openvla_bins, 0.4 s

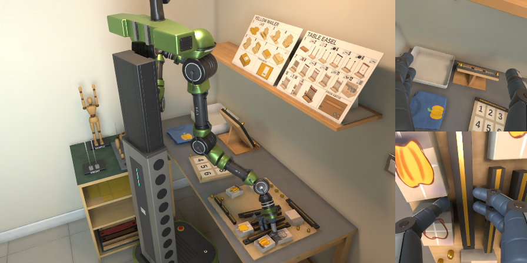R 338 481 1600, 4 86 50, -42 -44 79, 33, tips 0 -25 146, 12 25 147, -12 25 147. L -29 -426 2107, 76 26 60, 52 32 -80, 126, tips 0 75 145, 12 -74 147, -12 -74 147. Base. Camera 1268, -3 -86 -50

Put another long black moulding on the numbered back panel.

127 132 133 128 128 128 66 128 128 128 128 128 128 128 128 128 128 128 128 128 128 128 255 128 128 128 128 128 128 128 128 128 128 128 128
